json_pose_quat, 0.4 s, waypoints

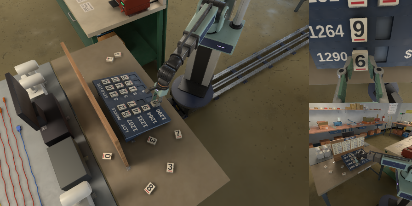R 687 -89 73, 26 -16 -95, -53 -85 0, 33. Base. Camera 1271 192 1100, -47 -23 -85, -44 90 0
{"arm": {"position": [0.687, -0.089, 0.073], "rotation": [0.042, 0.949, -0.273, 0.150], "gripper": 0.033}, "base": [0.000, 0.000, 0.000]}

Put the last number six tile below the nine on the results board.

{"arm": {"position": [0.690, -0.091, 0.063], "gripper": 0.023}}
